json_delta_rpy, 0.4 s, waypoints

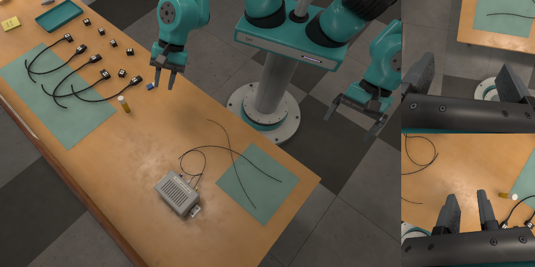R 678 -264 229, 57 -5 -82, 36 -88 30, 29. L 588 248 217, 52 -4 -85, -28 -95 -12, 94. Camera 1026 49 797, -38 -22 -90, -44 90 -4

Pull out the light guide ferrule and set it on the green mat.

{"right": {"position": {"x": 103.7, "y": 77.3, "z": -63.3}, "rotation": {"roll": 7.2, "pitch": 2.5, "yaw": -23.2}}, "left": {"position": {"x": -0.1, "y": 0.2, "z": 0.0}, "rotation": {"roll": -0.1, "pitch": 0.0, "yaw": 0.0}}}
